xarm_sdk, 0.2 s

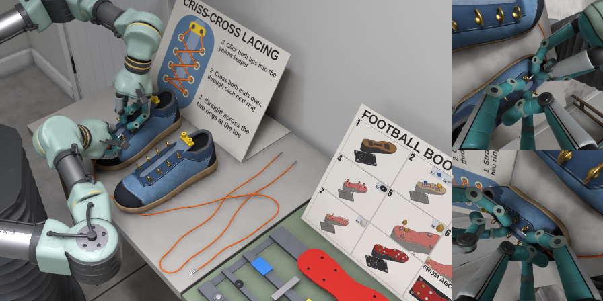R 451 65 86, 48 59 -65, -68 -22 -70, 7, tips 0 24 111, 6 2 144, -4 1 144. L 482 84 116, -31 -11 -94, -77 -55 32, 21, tips 0 -28 100, 12 -6 147, -12 -7 146. Base. Camera 460 -954 1000, 18 69 -70, 97 -26 0
right.set_servo_cartesian([450.9, 65.2, 86.2, -132.8, 17.3, -54.1])
right.set_gripper_position(44)
right.move_thumb(0.0, 24.2, 110.7)
right.move_index(6.0, 1.5, 143.7)
right.move_middle(-4.4, 1.4, 143.5)
left.set_servo_cartesian([481.8, 84.1, 115.5, 161.2, 5.0, -56.2])
left.set_gripper_position(124)
left.move_thumb(0.0, -27.8, 100.2)
left.move_index(11.6, -6.5, 146.6)
left.move_middle(-12.1, -7.1, 146.5)
base.move(0.0, 0.0, 0.0)

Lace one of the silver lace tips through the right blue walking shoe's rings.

right.set_servo_cartesian([451.0, 65.5, 85.0, -132.8, 17.3, -54.1])
right.set_gripper_position(86)
right.move_thumb(0.0, 24.1, 110.8)
right.move_index(-10.1, -1.4, 134.1)
right.move_middle(11.4, -1.6, 134.0)
left.set_servo_cartesian([481.1, 84.6, 114.3, 161.2, 5.0, -56.2])
left.set_gripper_position(123)
left.move_thumb(0.0, -28.4, 100.6)
left.move_index(11.9, -6.3, 146.7)
left.move_middle(-12.5, -7.4, 146.0)
base.move(0.0, -0.2, 0.0)
